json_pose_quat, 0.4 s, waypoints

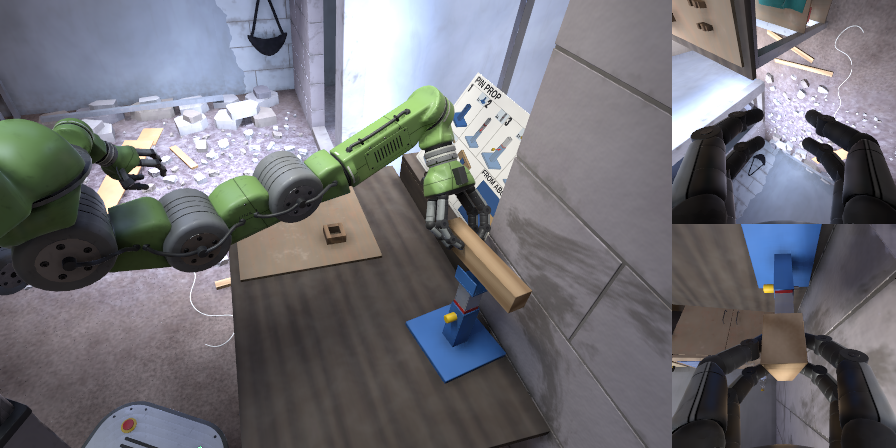R 416 -733 273, -52 -44 -73, 64 -77 1, 28, tips 18 -22 146, 18 22 146, -18 22 146, -18 -22 146. L 570 105 143, 61 -11 -78, -51 70 -50, 46, tips 18 31 147, 18 -31 147, -18 -31 146, -18 31 146. Base. Camera -197 -653 825, 71 20 -67, 28 -96 1
{"right": {"position": [0.416, -0.733, 0.273], "rotation": [0.129, 0.874, 0.317, -0.344], "gripper": 0.028, "thumb": [0.018, -0.022, 0.146], "index": [0.018, 0.022, 0.146], "middle": [-0.018, 0.022, 0.146], "ring": [-0.018, -0.022, 0.146]}, "left": {"position": [0.570, 0.105, 0.143], "rotation": [0.280, -0.347, 0.877, -0.176], "gripper": 0.046, "thumb": [0.018, 0.031, 0.147], "index": [0.018, -0.031, 0.147], "middle": [-0.018, -0.031, 0.146], "ring": [-0.018, 0.031, 0.146]}, "base": [0.000, 0.000, 0.000]}

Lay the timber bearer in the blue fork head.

{"right": {"position": [0.419, -0.732, 0.266], "rotation": [0.134, 0.867, 0.323, -0.356], "gripper": 0.013, "thumb": [0.018, 0.003, 0.135], "index": [0.018, -0.012, 0.130], "middle": [-0.018, -0.013, 0.130], "ring": [-0.018, 0.012, 0.130]}, "left": {"index": [0.018, -0.032, 0.147], "middle": [-0.018, -0.030, 0.146]}, "base": [0.000, 0.000, 0.001]}
